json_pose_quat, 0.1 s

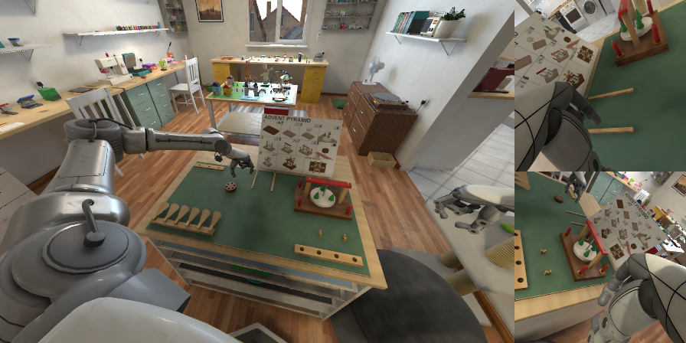R 603 -302 241, 0 0 -100, 52 85 0, 6, tips 17 35 123, 18 67 124, 7 47 80, -11 44 71. L 645 392 91, -1 -2 -100, -73 68 -1, 45, tips 12 -9 134, 16 -93 136, 7 -47 80, -11 -43 72. Base. Camera 130 40 649, 66 35 -66, 47 -88 0
{"right": {"position": [0.603, -0.302, 0.241], "rotation": [0.001, -0.270, -0.963, 0.000], "gripper": 0.006, "thumb": [0.017, 0.035, 0.123], "index": [0.018, 0.067, 0.124], "middle": [0.007, 0.047, 0.080], "ring": [-0.011, 0.044, 0.071]}, "left": {"position": [0.645, 0.392, 0.091], "rotation": [0.010, 0.398, -0.918, 0.008], "gripper": 0.045, "thumb": [0.012, -0.009, 0.134], "index": [0.016, -0.093, 0.136], "middle": [0.007, -0.047, 0.080], "ring": [-0.011, -0.043, 0.072]}, "base": [0.000, 0.000, 0.000]}

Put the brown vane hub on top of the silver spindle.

{"right": {"index": [0.018, 0.066, 0.124]}, "left": {"position": [0.611, 0.424, 0.073], "rotation": [0.004, 0.388, -0.921, 0.002], "thumb": [0.011, -0.009, 0.134]}}
